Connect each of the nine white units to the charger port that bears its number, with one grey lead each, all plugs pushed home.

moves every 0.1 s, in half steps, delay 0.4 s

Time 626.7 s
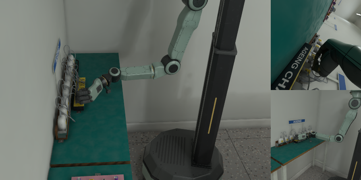C534 R427758615403522492508499400000t522546629i526563631m508553584r486549575e562733671

R501528504t502508496i501492495
R498530502
Rt502509496i502491495m500500499
hold
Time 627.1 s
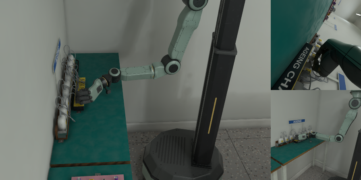C534 R428759615403521492508499400000t521546628i525564631m508553583r486549573e562733671

Rt502510495i502489494m500500498r500501499
R500530502
Rt503511494i503488493r500501498
hold
R500528502
R500520502t503513493i503487492m500501499r500500499
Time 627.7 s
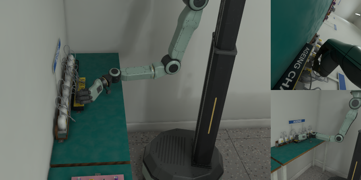C534 R428759615403521491508498400000t521547628i525564631m508553581r486550572e562733671

R500512502
R500506502t502509495i502491494m500500501r500499502
R500502502t502504498i501497498m500499506r500499506
R500500502t501497500i499505500m500501506r500498508
R500498502t501492500i499510499m500502505r500499506
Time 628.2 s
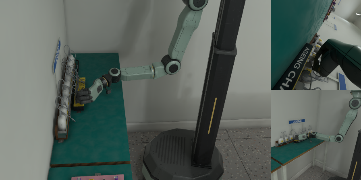C534 R428759615403522492508499400000t521547629i525564631m508554580r486551570e562733671

Rt500491501i498511500m500500503r500499504
Rt500495500i499506500m500500502
Ri500501500m500499502
Ri500499500
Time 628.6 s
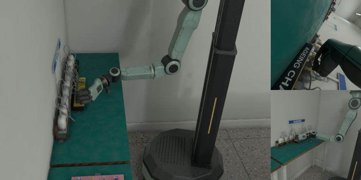C534 R428758616403522492508499400001t522542628i524571630m508554586r486548579e562733671

hold
Rm500499501
R502500500
R510496503
R523488507
R539482523
R552478539500500498500
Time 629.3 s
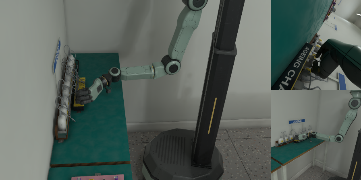C534 R428758616403522492508499400005t522539628i524574630m508552589r486548580e563733671

R557478563
R556476585502500498500t500498500i500502500
R550478600t500494500i499506500
R543484605t500493501i499507500
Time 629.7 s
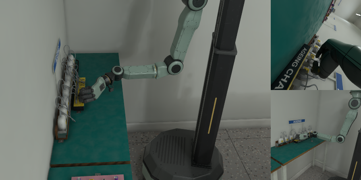C534 R434756619403523492508500400005t522539628i524574630m508552590r486548580e572734674

R537488608500500498500t500495500
R532490603
R525494577502500498500t500499500
R514496546
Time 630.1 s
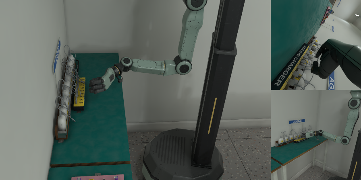C534 R448750642403524491509500400012t522534629i523579631m508552590r486548580e585735677

R507498525
R504500514
hold
R500500502
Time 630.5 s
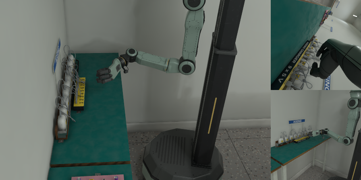C534 R453749658404526490510500400015t522532629i523581631m508552590r486548580e588735676

hold
hold
hold
hold
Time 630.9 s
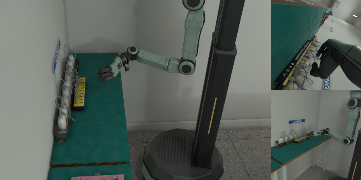C534 R454749660404526491510500400015t522532629i523581631m508552590r486548580e588735676

hold
hold
hold
hold
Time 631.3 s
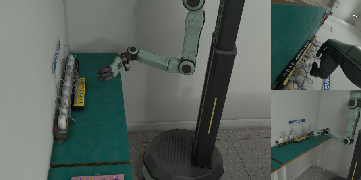C534 R454749660404526491509500400015t522532629i523581631m508552590r486548580e588735676

hold
hold
hold
hold
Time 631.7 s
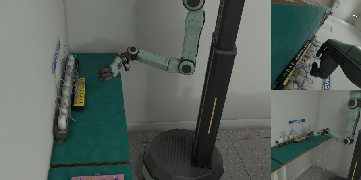C534 R454749660404526491509500400015t522532629i523581631m508552590r486548580e588735676

done
